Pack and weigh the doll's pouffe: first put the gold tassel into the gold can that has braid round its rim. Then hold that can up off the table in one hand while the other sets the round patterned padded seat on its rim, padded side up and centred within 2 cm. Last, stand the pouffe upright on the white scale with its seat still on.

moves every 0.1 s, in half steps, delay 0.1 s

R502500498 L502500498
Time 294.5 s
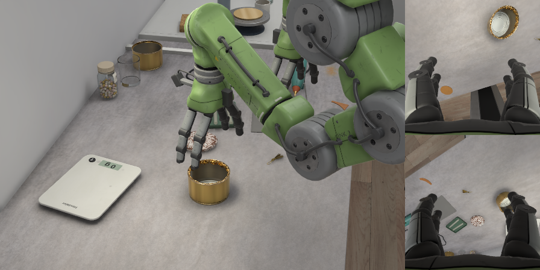C533 R548676573500600500438500421126t518426647i518574647m482574647r482426647e611638536 L501676518500600500562500579126t518574647i518426647m482426647r482574647e546640461

hold
hold
R500498500 L500498500
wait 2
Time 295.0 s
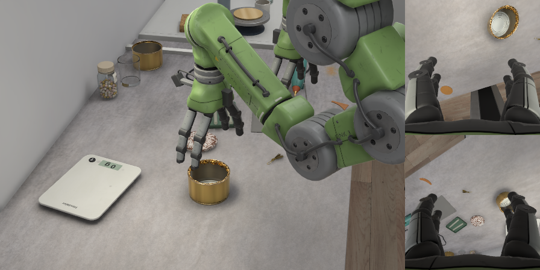C533 R548676573500600500438500421126t518426647i518574647m482574647r482426647e611638536 L501676518500600500562500579126t518574647i518426647m482426647r482574647e546640461

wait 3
L500500498
R500506500500494500500t500506500i500494500m500494500r500506500 L492500494502496506500
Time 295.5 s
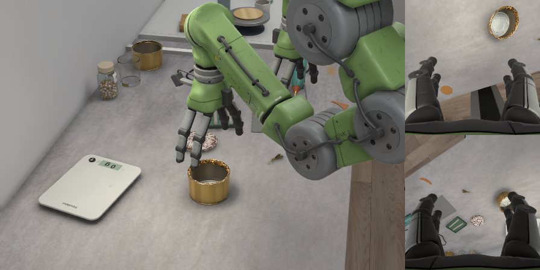C533 R548676573500600500438500421126t518426647i518574647m482574647r482426647e611638536 L500676518500600500562500579126t518574647i518426647m482426647r482574647e546640462

R498512504500486500500t500512500i500489500m500489500r500511500 L482502489502492512500
R496520508500478500500t500511500i500489500m500489500r500511500 L471502483503486520500e510520486
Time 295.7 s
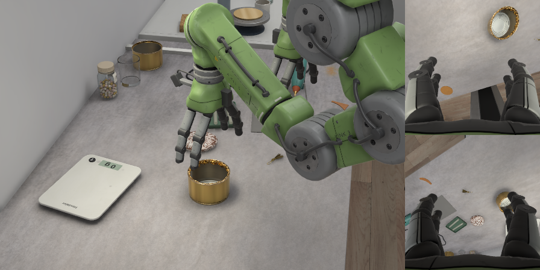C533 R548676573500600500439500421126t518428647i518572647m482572647r482428647e611638536 L500676517499600500561501579126t518574647i518426647m482426647r482574647e546641461

R494526510500472500500t500509499i500490499m500490499r500510499 L461502479503484526500
R494532510500466500500t500506500i500489500m500489500r500511500 L453504473505480532500
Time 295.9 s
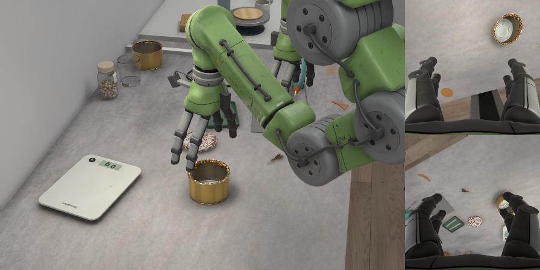C533 R547678574500600500445500416110t518437647i518563647m482563647r482437647e610639537 L497676516492600501557504582126t518574647i518426647m482426647r482574647e547643460

R492534512502462502500t500505500i500489500m500489500r500511500 L447504470505478536500
R492536512502462502500t500505500i500488500m500488500r500512500 L445506470505476536500
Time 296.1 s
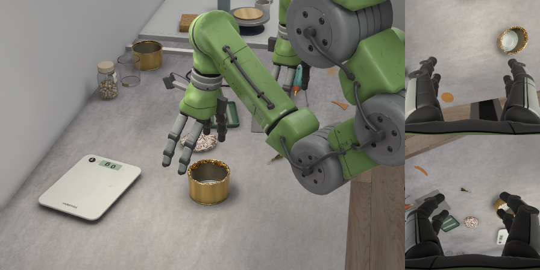C533 R546682575500600500456500410099t518442647i518557647m482557647r482443647e609641537 L491677513481598502551508586126t518574647i518426647m482426647r482574647e548647458

R492536512500462500500t500507500i500489497m500489497r500511497 L445506472505476536500
R492536512500460500500t500508500i500489493m500489493r500511493 L443506472505476536500
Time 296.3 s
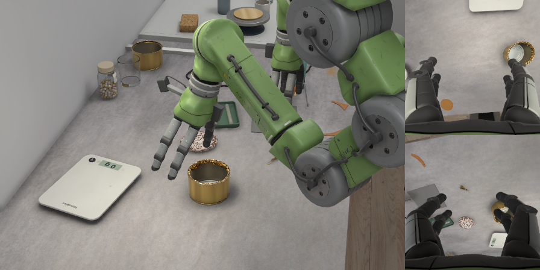C533 R545686577500600500469500405089t518445647i518550647m482550647r482450647e609643537 L485677510469595502542512590126t518574647i518426647m482426647r482574647e550651457

R494536512500462500500t500508500i500487486m500487486r500513486 L445506472505476536500
R494536512502462502500t500509497i500488487m500488487r500512487 L445506472503476536500
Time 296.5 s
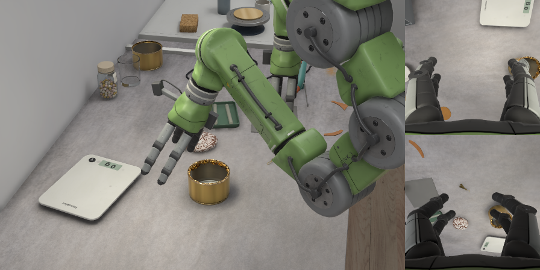C533 R545689577500600499479500402080t518448647i518544645m482544645r482456645e608644538 L480678508460591501535514593126t518574647i518426647m482426647r482574647e551655455

R492536512502462502500t500509493i500489491m500489491r500511491 L445506472503476538500
R494538512500460500500t500509490i500490497m500490497r500510497 L445506472505478538500
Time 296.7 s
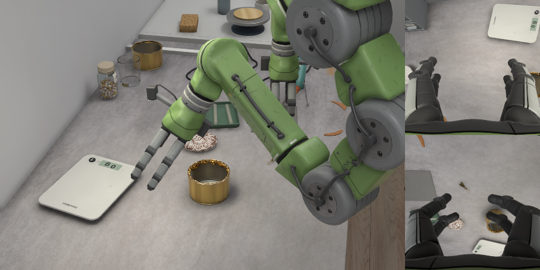C533 R543694579500600500497500400061t518455646i518533634m482533634r482467634e607645538 L472679505446584497522517596126t518574647i518426647m482426647r482574647e553657453

R494538512500460500500t500511487i500494499m500494499r500506499 L445508472505478538500
R494536510500462500500t500511491i500495500m500495500r500505500 L443508472505476536500
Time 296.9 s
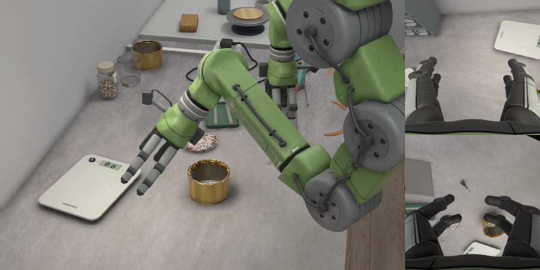C533 R543698581500600500511500401049t518462640i518527631m482527631r482473631e606647539 L466679502435576494511518598126t518574647i518426647m482426647r482574647e554660452

R494536510502462502500t500508495i500496500m500496500r500504500 L443508472505476536500
R494538510502462502500t500506499i500497500m500497500r500503500 L443508472505476536500
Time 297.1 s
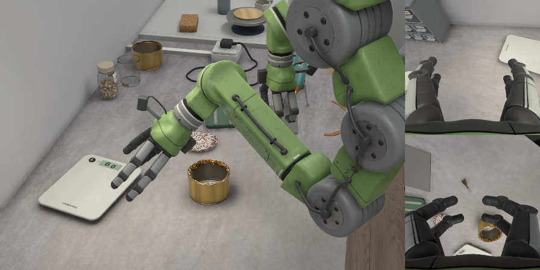C533 R542702582501600500525499403038t518470632i518524631m482524631r482476631e605648540 L459679499427567489501516599126t518574647i518426647m482426647r482574647e555662452

R494538508500462500500t500505500 L443508472505476538500
R496538508500462500500t500504500 L443508472503476538500
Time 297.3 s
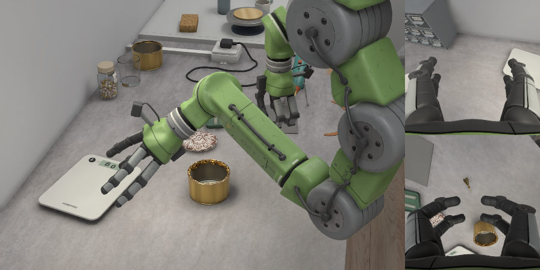C533 R541706583500600500539500408032t518474631i518521631m482521631r482479631e605649540 L453680496420558484490514599126t518574647i518426647m482426647r482574647e555663452

R496538508500462502500t500505498i500497498m500497498r500503498 L443508472503478536500
R498536506500472502500t500502500i500500499m500500499r500500499 L447508474503478534500
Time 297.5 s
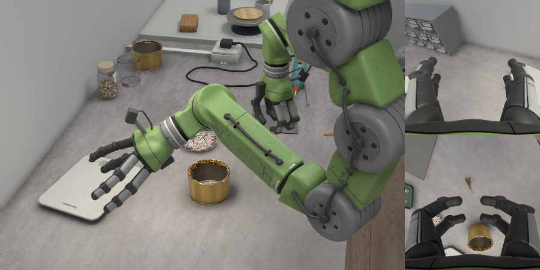C533 R540710584500600500551500414028t518477631i518521631m482521631r482479631e604650541 L447681493415547477480510597126t518574647i518426647m482426647r482574647e554665453

R498530504502482500500t500501500i500501500m500501500r500499500 L453506477503480530500
R500524502502490500500 L465506481503484524500
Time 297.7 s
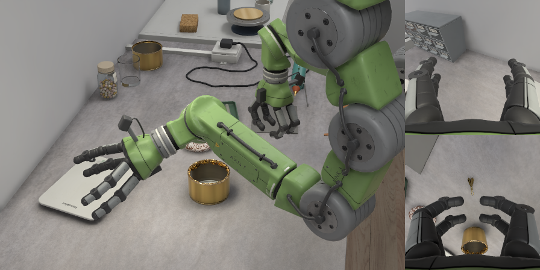C533 R540714585500600499561499421024t518479630i518520630m482520630r482480630e603651541 L441681490412537471471506596126t518574647i518426647m482426647r482574647e552666455

R502518498 L476504485503490518500
R502508498 L488500492
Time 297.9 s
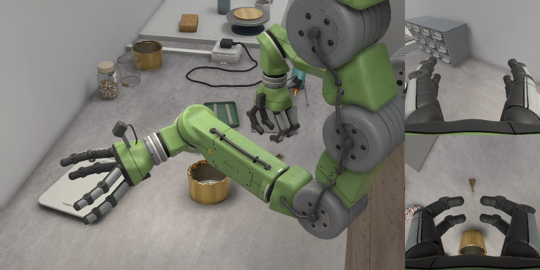C533 R539717585500600500564500423026t518479631i518521630m482521630r482479630e603652541 L436682488411529466465502594126t518574647i518426647m482426647r482574647e550667458

hold
hold
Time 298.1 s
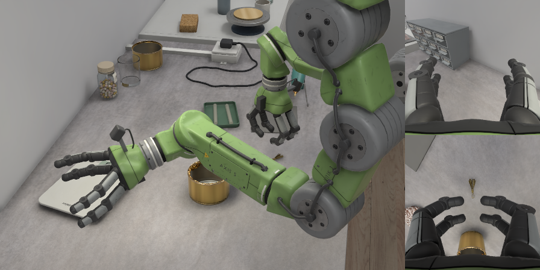C533 R539718585500600500564500423026t518479631i518521630m482521630r482479630e603652541 L435682487410526465463500593126t518574647i518426647m482426647r482574647e549668458

hold
hold
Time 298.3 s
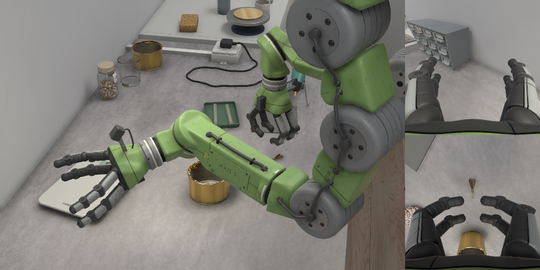C533 R539718585500600500564500423026t518479631i518521630m482521630r482479630e603652541 L435682487410526465463500593126t518574647i518426647m482426647r482574647e549668458

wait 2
L504498498
hold
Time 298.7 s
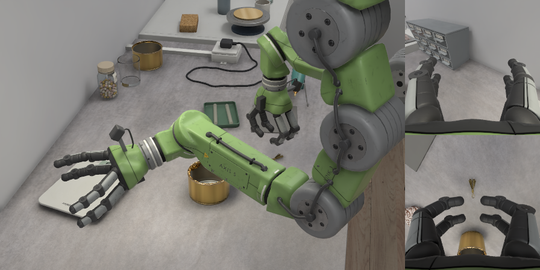C533 R539718585500600500564500423026t518479631i518521630m482521630r482479630e603652541 L435682487410526465464500593126t518574647i518426647m482426647r482574647e549668458

hold
hold
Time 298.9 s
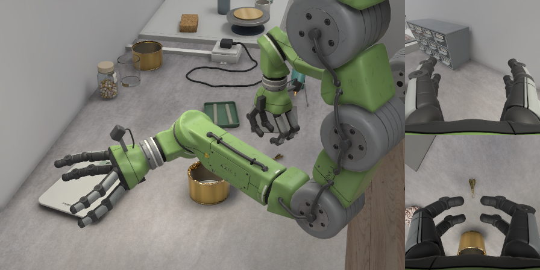C533 R539718585500600500564500423026t518479631i518521630m482521630r482479630e603652541 L435682487410526465464500593126t518574647i518426647m482426647r482574647e549668458

R502500498e500504500 L500500500e498496502
R502510498e500514500 L500510500e498502502
R502526500e500528500 L502526498e498524502
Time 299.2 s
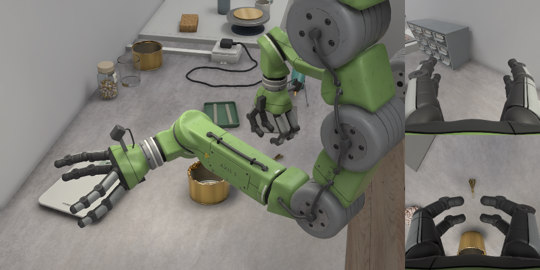C533 R539718585500600500564500423026t518479631i518521630m482521630r482479630e603652541 L435682487410526465464500593126t518574647i518426647m482426647r482574647e549667458

R502540500e500542500 L502542498e500544500
R502546498e500550500 L502546498e500552500
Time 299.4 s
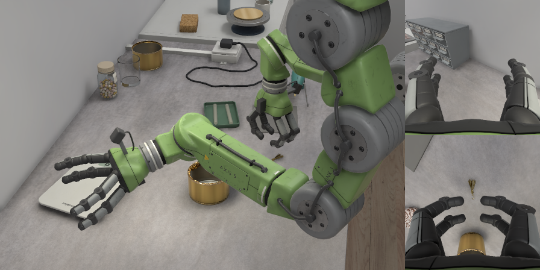C533 R540721585500600500564500423026t518479631i518521630m482521630r482479630e603655541 L435684487410526465463500593126t518574647i518426647m482426647r482574647e549669458

R500544498e500546500 L502542498e498548502
R500534500e500536500 L502534498e498538502
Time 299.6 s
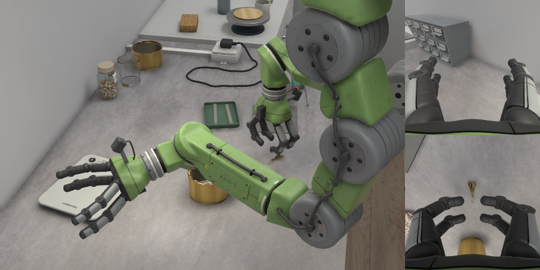C533 R540726585500600500564500423026t518479631i518521630m482521630r482479630e603660541 L435689487410526465464500593126t518574647i518426647m482426647r482574647e549674458

R502516500e500518500 L502516500
hold
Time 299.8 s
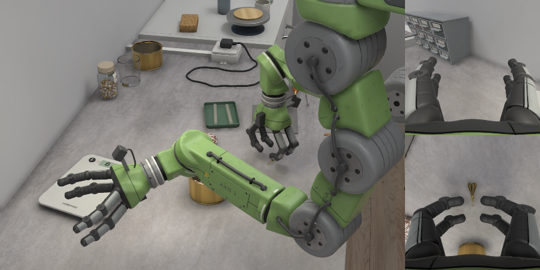C533 R539730585500600500564500423026t518479631i518521630m482521630r482479630e603664541 L435694487410526465463500593126t518574647i518426647m482426647r482574647e549679458

R502500498
hold
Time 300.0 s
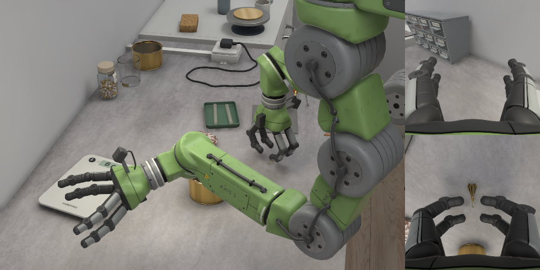C533 R540730585500600500564500423026t518479631i518521630m482521630r482479630e603665541 L435694487410526465464500593126t518574647i518426647m482426647r482574647e549679458

hold
hold
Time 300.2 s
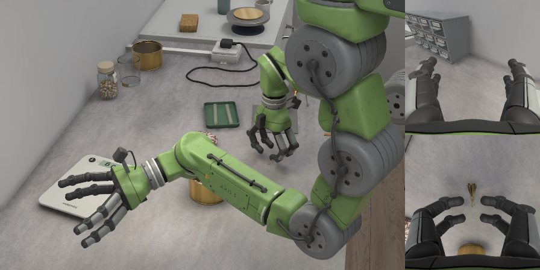C533 R540730585500600500564500423026t518479631i518521630m482521630r482479630e603665541 L435694487410526465464500593126t518574647i518426647m482426647r482574647e549679458

R500502498 L502500498
R500506496500498500500
R502510496500496500500
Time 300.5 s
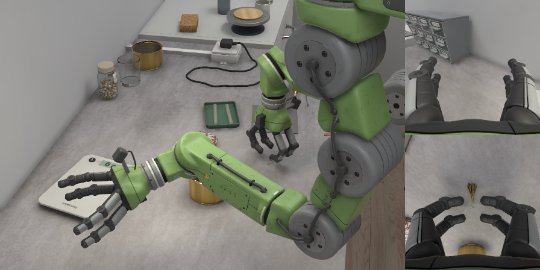C533 R539731585500600500564500423026t518479631i518521630m482521630r482479630e603665541 L435694487410526465464500593126t518574647i518426647m482426647r482574647e549679458

R502510498500494502500
R502510498
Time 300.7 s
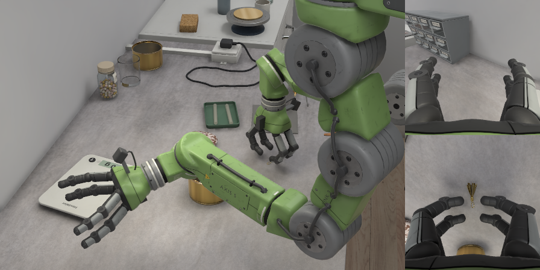C533 R539732584500600500565500424026t518479631i518521630m482521630r482479630e603665541 L435694487410526465464500593126t518574647i518426647m482426647r482574647e549679458

R500510498500496500500
R500512500
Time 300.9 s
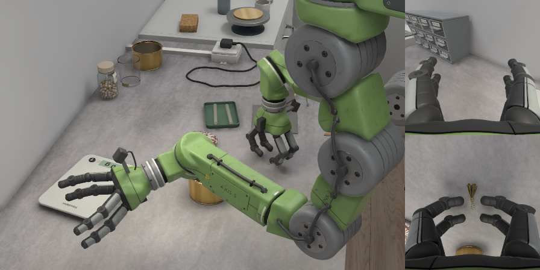C533 R539733584499600500567500425026t518479631i518521630m482521630r482479630e603665541 L435694487410526465464500593126t518574647i518426647m482426647r482574647e549679458

R502512500500498500500
R502510498
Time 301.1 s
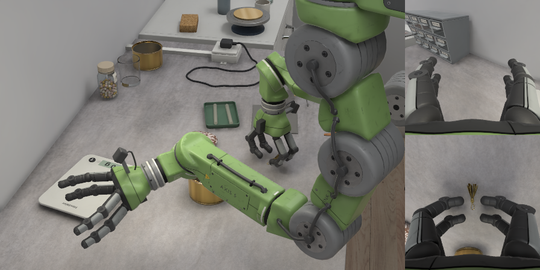C533 R539734584500600500568500426026t518479631i518521630m482521630r482479630e603666541 L435694487410526465464500593126t518574647i518426647m482426647r482574647e549679458

R502510498
R502510498
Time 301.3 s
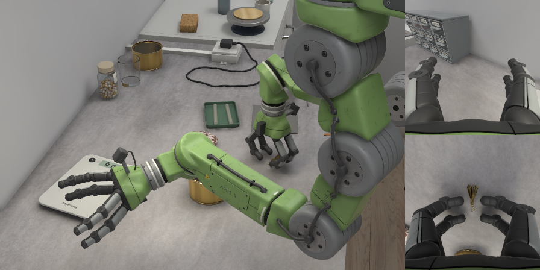C533 R539735584500600500568500426026t518479631i518521630m482521630r482479630e603666541 L435694487410526465464500593126t518574647i518426647m482426647r482574647e549679458

R502510500
R500510500
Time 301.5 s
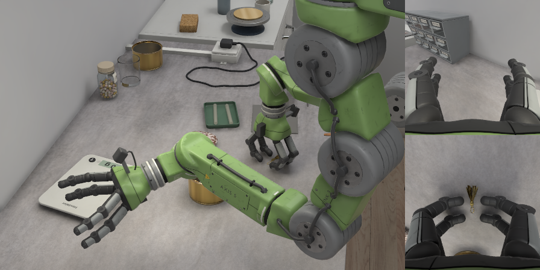C533 R539737584500600500568500426026t518479631i518521630m482521630r482479630e603666541 L435694487410526465464500593126t518574647i518426647m482426647r482574647e549679458

R500512500
R502498500r500500501
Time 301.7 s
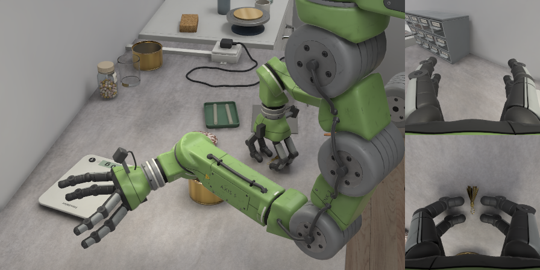C533 R539737584500600500568500426026t518480630i518521630m482521630r482479630e603667541 L435694487410526465464500593126t518574647i518426647m482426647r482574647e549679458

R502498498t500499501i500500501m500500501
hold
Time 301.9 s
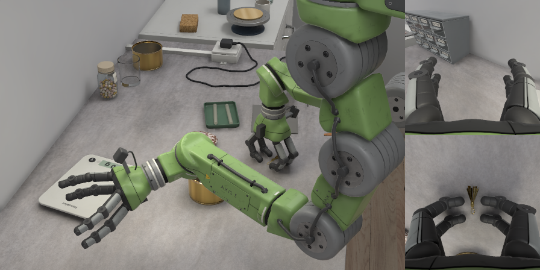C533 R539737584500600500568500426026t518479630i518521630m482521630r482479630e603667541 L435694487410526465464500593126t518574647i518426647m482426647r482574647e549679458

hold
hold
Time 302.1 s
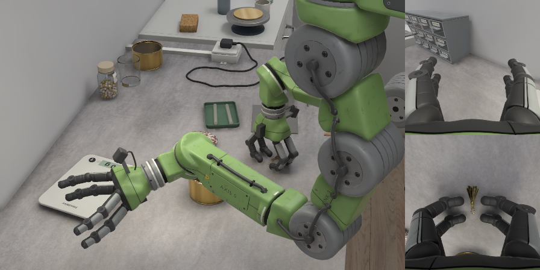C533 R539737584500600500568500426026t518479630i518521630m482521630r482479630e603667541 L435694487410526465464500593126t518574647i518426647m482426647r482574647e549679458

hold
Rt500502500i500498500m500498500r500502500
Rt500505500i500495500m500495500r500505500
hold
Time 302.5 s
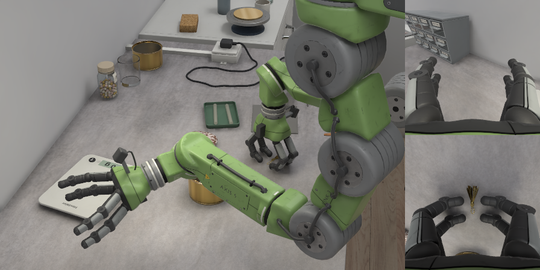C533 R539737584500600500568500426026t518479630i518521630m482521630r482480630e603667541 L435694487410526465464500593126t518574647i518426647m482426647r482574647e549679458

Rt500503500i500495500m500495500r500505500
Rt500502500i500495500m500495500r500505500
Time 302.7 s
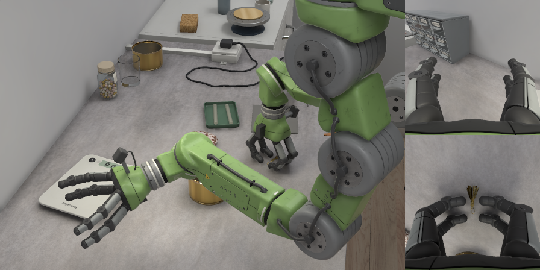C533 R539737584500600500568500426019t518483630i518518630m482518630r482483630e603667541 L435694487410526465464500593126t518574647i518426647m482426647r482574647e549679458

Rt500502500i500495500m500495500r500505500
R502502500t500503500i500495500m500495500r500505500
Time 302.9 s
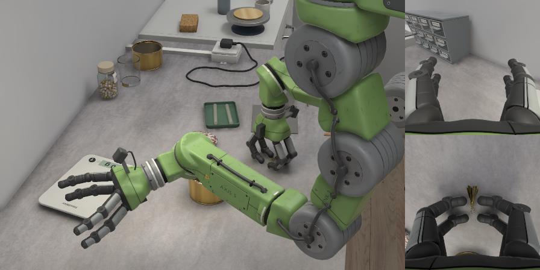C533 R539737584500600500568500426015t518484630i518515630m482515630r482486630e603667541 L435694487410526465464500593126t518574647i518426647m482426647r482574647e549679458

Rt500503500i500495500m500495500r500505500
Rt500504500i500496500m500495500r500505500
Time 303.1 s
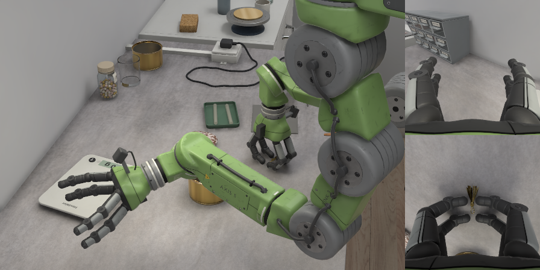C533 R539737584500600500568500426010t518486630i518512630m482512630r482489630e603667541 L435694487410526465464500593126t518574647i518426647m482426647r482574647e549679458

Rt500504500i500496500m500496500r500505500
Rt500504500i500496500m500496500r500504500
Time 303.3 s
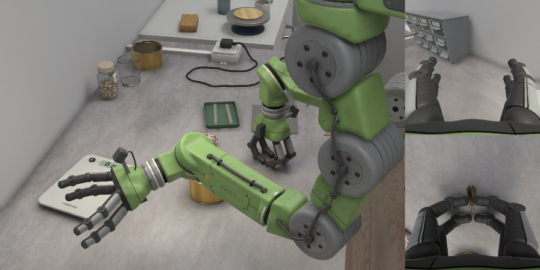C533 R539737584500600500568500426005t518488630i518509630m482509630r482492630e603667541 L435694487410526465464500593126t518574647i518426647m482426647r482574647e549679458

Rt500499500i500500501m500498500r500501500
Rt500500499i500497498m500497498r500502498
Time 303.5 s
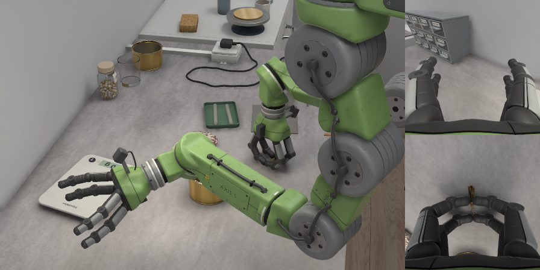C533 R539737584500600500568500426002t518490630i518508630m482508630r482494630e603667541 L435694487410526465464500593126t518574647i518426647m482426647r482574647e549679458

R502502498t500503498i500495497m500495497r500505497
Rt500505497i500493495m500493495r500507495
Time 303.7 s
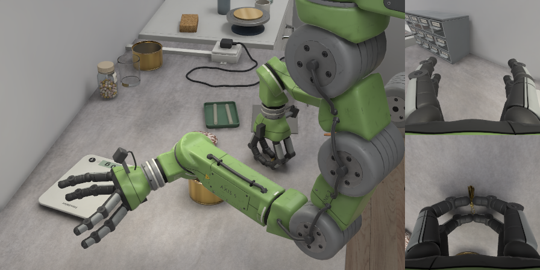C533 R539737584500600500568500426003t518489630i518508630m482507630r482494630e603667541 L435694487410526465464500593126t518574647i518426647m482426647r482574647e549679458

Ri500494497m500493496r500507496
Rt500505498i500493496m500493496r500508496
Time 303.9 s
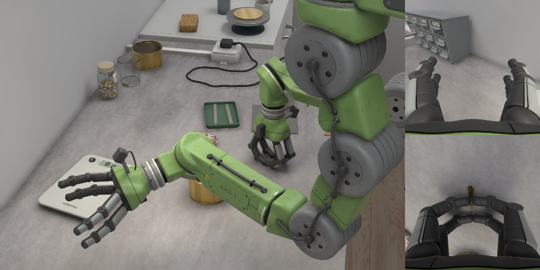C533 R539737584500600500568500426001t518490629i518507629m482506629r482494629e603667541 L435694487410526465464500593126t518574647i518426647m482426647r482574647e549679458

Ri500493497
hold
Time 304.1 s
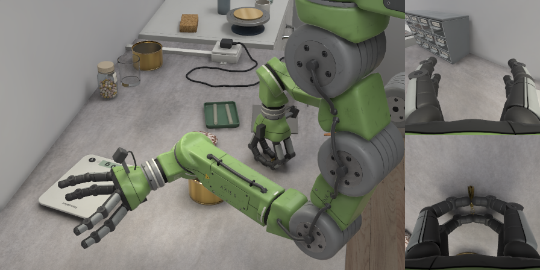C533 R539737584500600500568500426000t518490629i518507629m482506629r482494629e603667541 L435694487410526465464500593126t518574647i518426647m482426647r482574647e549679458

hold
hold
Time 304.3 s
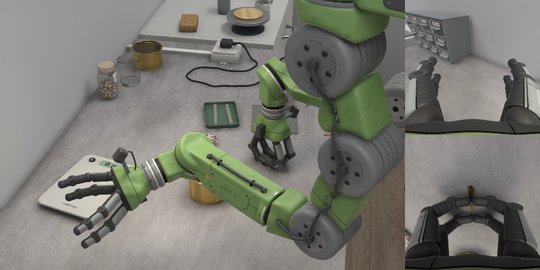C533 R539737584500600500568500426000t518491630i518507630m482506629r482495630e603667541 L435694487410526465464500593126t518574647i518426647m482426647r482574647e549679458

hold
R502492498
R502480498
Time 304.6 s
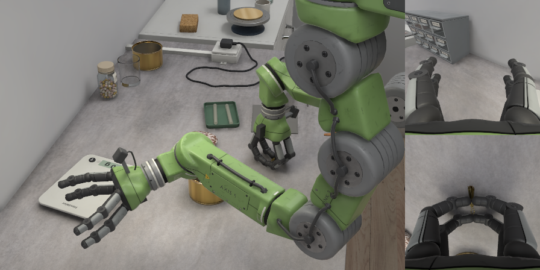C533 R539737584500600500568500426000t518491630i518507630m482506629r482495630e603667541 L435694487410526465464500593126t518574647i518426647m482426647r482574647e549679458

R496458496500494500500t500503498i500494496m500494497r500506497
R490436492500488500500t500501500i500496498m500496499r500504499
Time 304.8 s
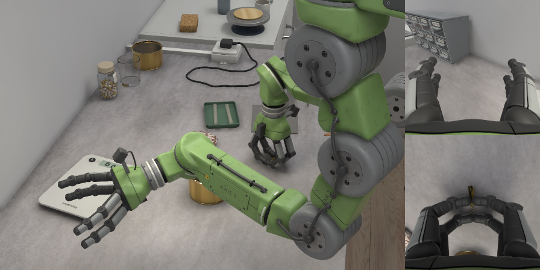C533 R539736584500600500568500426000t518491630i518507630m482506629r482495630e603666541 L435694487410526465464500593126t518574647i518426647m482426647r482574647e549679458

R479416481500478500500i500497498m500497499r500503499
R465408471500470500500t500502499i500496498m500496498r500504498
